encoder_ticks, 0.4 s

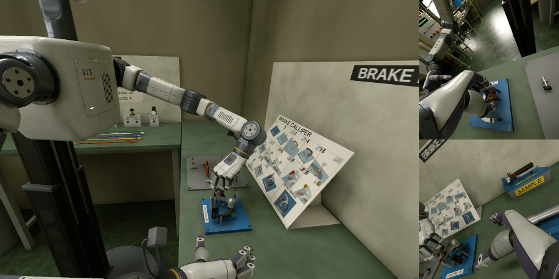R joints -2 40 -4 93 105 -37 5, 538 -264 84, 18 91 -36, 98 -20 0, 96, tips 15 -12 123, 21 106 124, 4 106 125, -13 107 122, -28 104 102. L joints 70 4 -83 48 107 -89 -103, 535 -24 66, 0 2 -100, 81 58 1, 19, tips 15 -30 124, 24 -64 125, 6 -64 125, -10 -40 63, -22 -40 57. Torso joints 791. Base. Camera 520 -575 474, -6 93 -37, 100 8 2
2023,2505,1997,3104,3244,1632,2108,96,15,-12,123,21,106,124,4,106,125,-13,107,122,-28,104,102,2845,2093,1101,2596,3270,1036,876,19,15,-30,124,24,-64,125,6,-64,125,-10,-40,63,-22,-40,57,791,0,0,2048

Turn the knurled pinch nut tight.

2023,2507,1997,3106,3243,1632,2110,96,15,-12,123,21,106,124,4,106,125,-13,107,122,-28,104,102,2807,2293,1096,2933,3152,1403,1483,19,14,-30,124,24,-64,125,6,-63,125,-10,-40,66,-22,-39,59,791,0,0,2048
